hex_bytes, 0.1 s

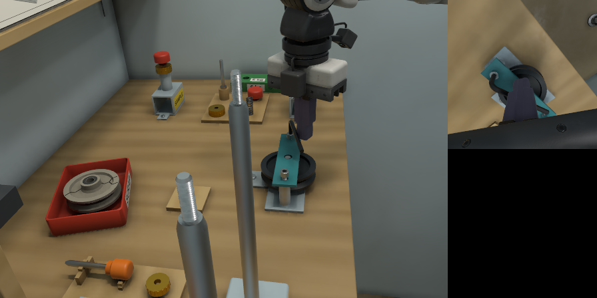R 103 334 581, 0 100 -1, 74 -1 -67, 0. Base. Camera 421, -4 52 85, 100 8 0

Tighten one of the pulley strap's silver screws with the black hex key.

7E670680380C8067A9FFF800800800
